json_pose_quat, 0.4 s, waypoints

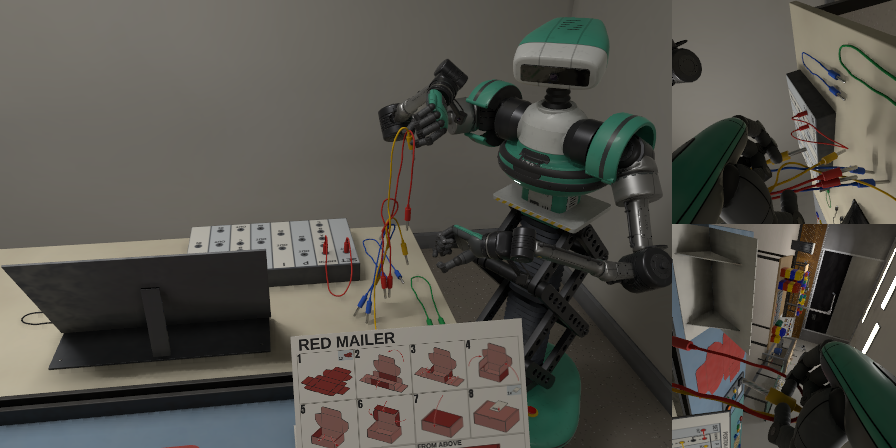R 574 -21 465, 83 -25 -49, 29 96 1, 1, tips 18 35 106, 18 57 108, 6 45 63, -11 42 56, -22 42 51. L 533 51 176, 75 -49 -44, 55 84 -1, 18, tips 17 -24 107, 17 -70 108, 6 -44 74, -10 -40 66, -21 -39 59. Base. Camera 1446 847 924, -54 -69 -48, -79 61 0
{"right": {"position": [0.574, -0.021, 0.465], "rotation": [0.498, 0.130, 0.855, -0.069], "gripper": 0.001, "thumb": [0.018, 0.035, 0.106], "index": [0.018, 0.057, 0.108], "middle": [0.006, 0.045, 0.063], "ring": [-0.011, 0.042, 0.056], "little": [-0.022, 0.042, 0.051]}, "left": {"position": [0.533, 0.051, 0.176], "rotation": [0.505, 0.242, 0.814, -0.153], "gripper": 0.018, "thumb": [0.017, -0.024, 0.107], "index": [0.017, -0.070, 0.108], "middle": [0.006, -0.044, 0.074], "ring": [-0.010, -0.040, 0.066], "little": [-0.021, -0.039, 0.059]}, "base": [0.000, 0.000, 0.000]}

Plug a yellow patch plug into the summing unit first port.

{"right": {"position": [0.575, -0.020, 0.467], "rotation": [0.502, 0.127, 0.853, -0.066], "gripper": 0.000, "thumb": [0.019, 0.052, 0.095], "index": [0.022, 0.040, 0.096]}, "left": {"position": [0.533, 0.050, 0.175], "rotation": [0.504, 0.245, 0.813, -0.155], "index": [0.016, -0.070, 0.108], "ring": [-0.010, -0.041, 0.066], "little": [-0.021, -0.039, 0.060]}}
